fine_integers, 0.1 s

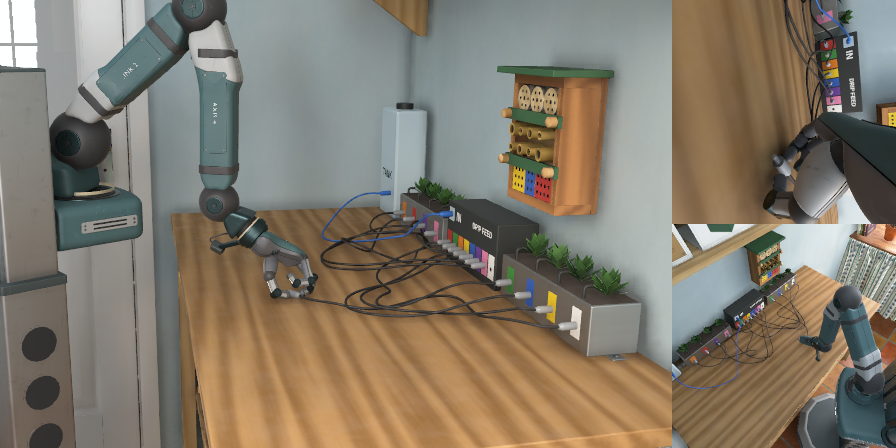R 320 -329 -1, -13 -53 -84, 97 -24 0, 9, tips 17 30 106, 18 64 107, 6 43 75. Base. Camera -629 -1430 479, 67 71 -22, 73 -69 2
32004,-32907,-67,21366,16717,-6318,913,1698,2962,10596,1783,6404,10698,612,4346,7452,0,0,0

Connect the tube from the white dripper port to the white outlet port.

31999,-32927,-184,21363,16741,-6317,235,1799,3461,10595,1780,6033,10791,605,4406,7412,6,0,0
